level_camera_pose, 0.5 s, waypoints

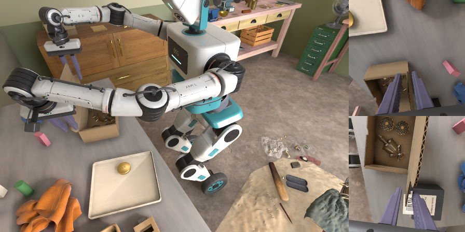R -468 438 762, 0 100 0, -96 0 -27, 24. L -383 470 463, -10 93 36, -96 0 -27, 24. Base. Camera 1374, -1 67 74, 100 1 0
R383610441500600500404500473024 L404617366490593536404500473024 B500500500

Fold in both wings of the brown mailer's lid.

R383609441500600500404500473000 L404617366490593536404500473000
